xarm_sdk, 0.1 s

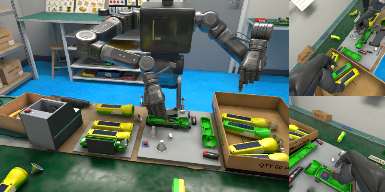R 534 16 821, 5 36 -93, 100 2 6, 8, tips 15 31 125, 16 63 126, 6 44 74, -10 40 66, -21 39 59. L 440 324 934, 1 0 -100, -91 42 -1, 39, tips 15 -10 124, 15 -83 125, 6 -44 74, -10 -40 66, -22 -39 60. Camera 1252 2 1322, -86 -9 -50, -10 99 1
right.set_servo_cartesian([534.2, 16.4, 820.6, 176.0, -20.9, 92.3])
right.set_gripper_position(67)
right.move_thumb(15.1, 30.7, 124.7)
right.move_index(15.7, 62.9, 125.8)
right.move_middle(6.4, 43.7, 73.8)
right.move_ring(-10.2, 40.0, 65.9)
right.move_little(-21.2, 39.3, 59.2)
left.set_servo_cartesian([440.3, 323.8, 934.5, -179.5, 0.1, -114.7])
left.set_gripper_position(343)
left.move_thumb(14.8, -9.9, 124.5)
left.move_index(14.8, -83.4, 125.3)
left.move_middle(6.3, -43.8, 73.9)
left.move_ring(-9.9, -40.2, 66.2)
left.move_little(-21.6, -38.7, 59.5)

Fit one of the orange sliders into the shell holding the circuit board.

right.set_servo_cartesian([535.0, 16.6, 817.4, 175.5, -22.9, 93.2])
right.set_gripper_position(66)
right.move_thumb(15.2, 30.6, 124.7)
right.move_index(15.7, 63.2, 125.9)
right.move_middle(6.4, 43.7, 73.4)
right.move_ring(-10.3, 39.9, 65.8)
right.move_little(-20.9, 39.4, 59.3)
left.set_servo_cartesian([438.6, 332.5, 935.0, -179.7, 0.0, -114.7])
left.set_gripper_position(341)
left.move_thumb(14.8, -10.2, 124.5)
left.move_index(14.9, -83.4, 125.3)
left.move_middle(6.3, -43.8, 74.0)
left.move_ring(-10.0, -40.3, 66.3)
left.move_little(-21.3, -38.6, 59.5)
